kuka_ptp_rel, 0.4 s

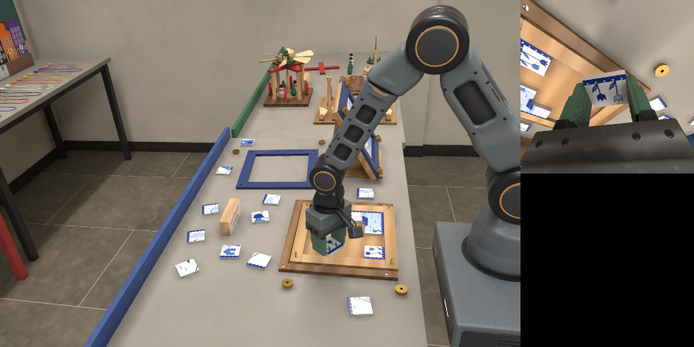R joints 8 26 126 1 27 32, 416 -52 97, 1 0 -100, 66 75 1, 49. Torso joints 577. Base. Camera 345 783 775, 22 -84 -50, -98 -20 -9

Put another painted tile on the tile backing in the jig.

PTP_REL {A1 17.49, A2 -3.55, A3 9.23, A4 -0.32, A5 -5.87, A6 -41.97}
GRIP(42.8)
